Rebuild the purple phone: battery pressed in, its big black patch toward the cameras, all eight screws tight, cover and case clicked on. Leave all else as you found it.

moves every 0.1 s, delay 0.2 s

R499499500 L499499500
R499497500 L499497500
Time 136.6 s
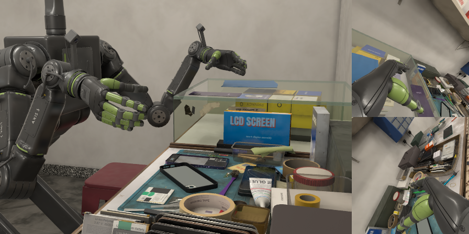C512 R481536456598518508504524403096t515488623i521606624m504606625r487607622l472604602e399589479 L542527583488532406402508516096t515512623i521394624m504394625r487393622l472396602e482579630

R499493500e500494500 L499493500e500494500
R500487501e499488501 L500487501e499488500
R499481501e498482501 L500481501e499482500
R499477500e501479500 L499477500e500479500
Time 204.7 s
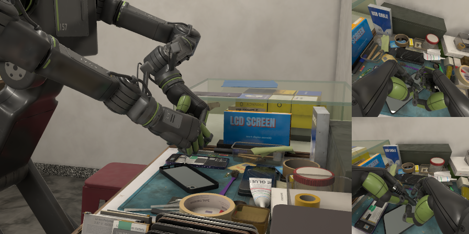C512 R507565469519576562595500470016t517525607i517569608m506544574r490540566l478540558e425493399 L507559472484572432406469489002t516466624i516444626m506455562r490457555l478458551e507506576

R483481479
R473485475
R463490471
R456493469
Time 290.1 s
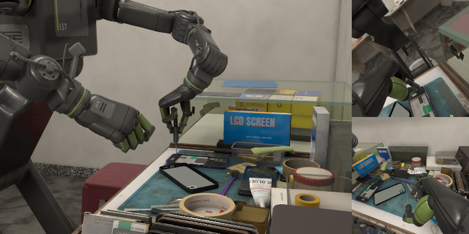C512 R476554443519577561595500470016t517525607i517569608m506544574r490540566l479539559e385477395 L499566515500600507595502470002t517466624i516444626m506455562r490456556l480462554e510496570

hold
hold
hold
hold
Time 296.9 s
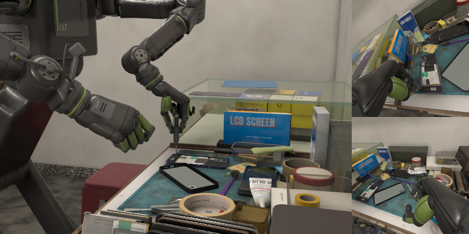C512 R476554443519577561595500470016t517525607i517569608m506544574r490540566l479539559e385477395 L500566516502600494400502496002t517466624i516444626m506455562r490456556l480462554e512479571

L500500501500515500500
L499500501499508500500
L500500501499503500500
hold
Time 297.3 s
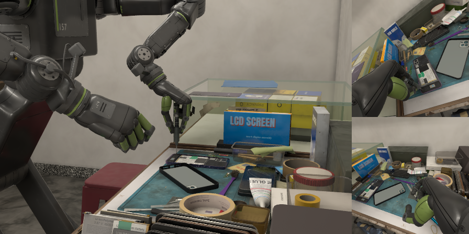C512 R476554443519577561595500470016t517525607i517569608m506544574r490540566l479539559e385477395 L500566516501600493402502521002t517466624i516444626m506455562r490456556l480462554e513475575

hold
hold
hold
hold
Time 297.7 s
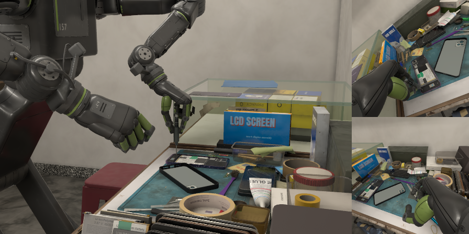C512 R476554442519577561595500470016t517525607i517569608m506544574r490540566l479539559e385477395 L500566516501600493403502523002t517466624i516444626m506455562r490456556l480462554e513475576

hold
hold
hold
hold
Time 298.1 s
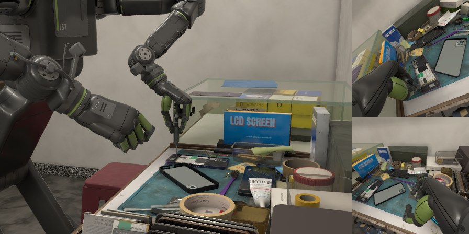C512 R476554443519577561595500470016t517525607i517569608m506544574r490540566l479539559e385477395 L500566516501600493403502522002t517466624i516444626m506455562r490456556l480462554e513475576

hold
L500498501
L500496501
L500493501
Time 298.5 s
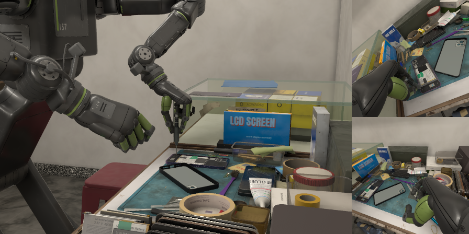C512 R476554442519577561595500470016t517525607i517569608m506544574r490540566l479539559e385477395 L500566516501600493403502522002t517466624i516444626m506455562r490456556l480462554e513475576

L500492501500498500500
L499495501500492500500
L499497501500484500500
L499499501500475500500
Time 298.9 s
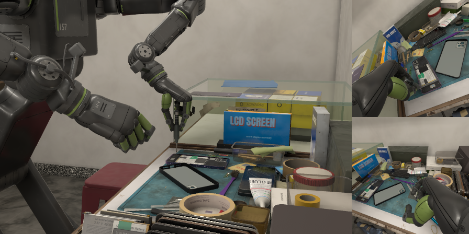C512 R476554443519577561595500470016t517525607i517569608m506544574r490540566l479539559e385477395 L501564516501600493402502521002t517466624i516444626m506455562r490456556l480462554e513473576

L499499501500466500500
L498499501500456500500
L497499501500449500500
L497499501500447500500e493524476
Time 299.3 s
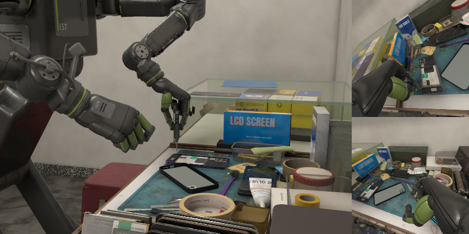C512 R476554442519577561595500470016t517525607i517569608m506544574r490540566l479539559e385477395 L501563516503600494403502478002t517466624i516444626m506455562r490456556l480462554e512482567

L497499501500446500500e494504473
L497498501500445500500e495491473
L498498500500446500500e496494482
L498499500500446500500e497504491
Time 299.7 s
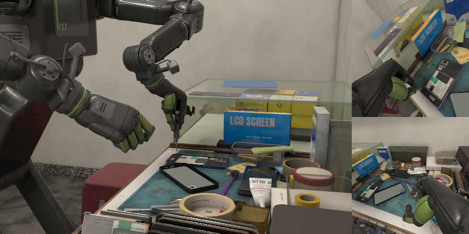C512 R476554442519577561595500470016t517525607i517569608m506544574r490540566l479539559e385477395 L500563516507600498448502415002t517466624i516444626m506455562r490456556l480462554e509486557

L498499500500446500500e499503498
L499499500500446500500
L500499499499446500500
L499501500499446500500
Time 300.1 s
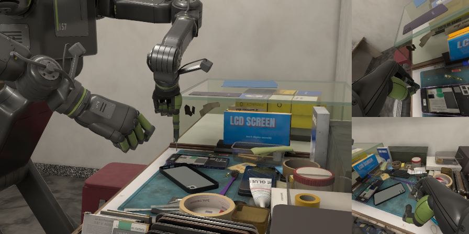C512 R476554442519577561595500470016t517525607i517569608m506544574r490540566l479539559e385477395 L499563516507600504517502401002t517466624i516444626m506455562r490456556l480462554e509487555

L500501500500446500500
L500500500500446500500
L500500500499447500500
L500500501499453500500
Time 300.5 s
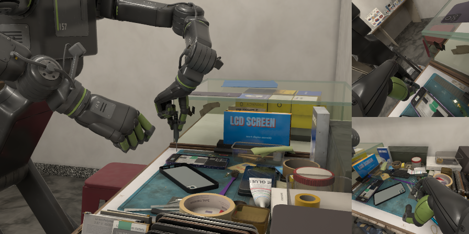C512 R476554443519577561595500470016t517525607i517569608m506544574r490540566l479539559e385477395 L499563515501600508588502453002t517466624i516444626m506455562r490456556l480462554e510492567

L501500501500461500500
L500499501500471500500
L500499501499480500500
L500500501499489500500
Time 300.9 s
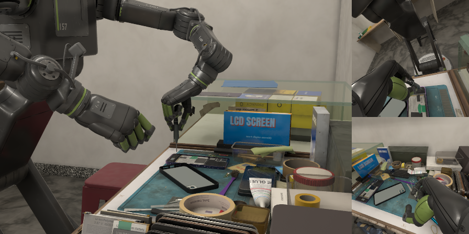C512 R476554443519577561595500470016t517525607i517569608m506544574r490540566l479539559e385477395 L499564514497600507599502511002t517466624i516444626m506455562r490456556l480462554e511494579

hold
L499499501
hold
L499499501
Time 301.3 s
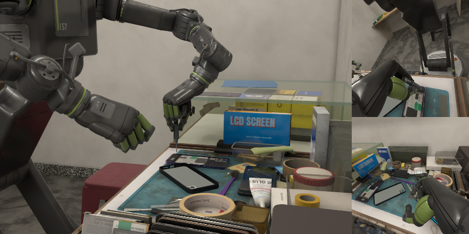C512 R476554442519577561595500470016t517525607i517569608m506544574r490540566l479539559e385477395 L499564514495600506595503530002t517466624i516444626m506455562r490456556l480462554e510494584

L499501502
L499503502
L499503502
L499502501
L499501501
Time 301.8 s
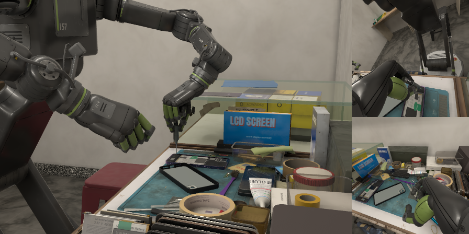C512 R476554443519577561595500470016t517525607i517569608m506544574r490540566l479539559e385477395 L499565515495600506595503530002t517466624i516444626m506455562r490456556l480462554e510495584

L500501501
L500501501
hold
L499501501
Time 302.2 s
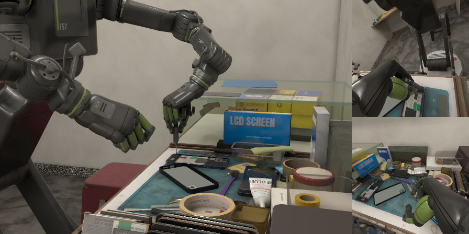C512 R476554443519577561595500470016t517525607i517569608m506544574r490540566l479539559e385477395 L499566514495600506595503530002t517466624i516444626m506455562r490456556l480462554e510495584

hold
hold
hold
hold
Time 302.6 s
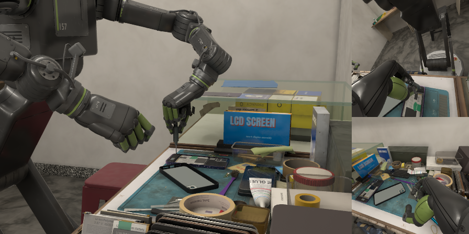C512 R476554443519577561595500470016t517525607i517569608m506544574r490540566l479539559e385477395 L499566514495600506595503530002t517466624i516444626m506455562r490456556l480462554e510495584

hold
hold
L500501501500506500500
L499501501500513500500
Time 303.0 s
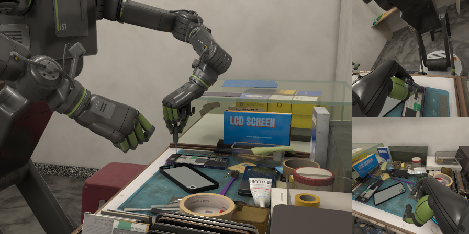C512 R476554442519577561595500470016t517525607i517569608m506544574r490540566l479539559e385477395 L499566514495600506595503530002t517466624i516444626m506455562r490456556l480462554e510495584

L499501501500518499500
L499501501500521499500
L499501502500522500500
L499501502500523500500
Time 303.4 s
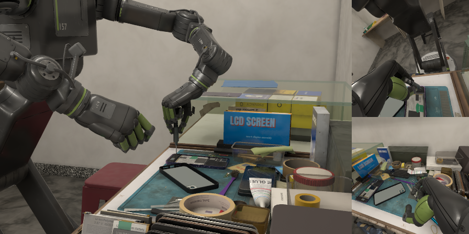C512 R476554442519577561595500470016t517525607i517569608m506544574r490540566l479539559e385477395 L499566514497600506599502510002t517466624i516444626m506455562r490456556l480462554e510495579

L499501503500523500500
L499501502500522500500
L499501502500522500500
L499501502501523500500
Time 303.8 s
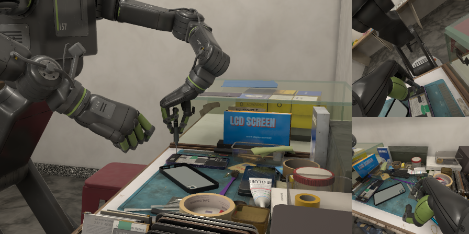C512 R476554442519577561595500470016t517525607i517569608m506544574r490540566l479539559e385477395 L499566515499600507596502473002t517466624i516444626m506455562r490456556l480462554e510494570

L499501502500523500500
L499501502500522500500
L499501503500522500500
L499501502500522500500
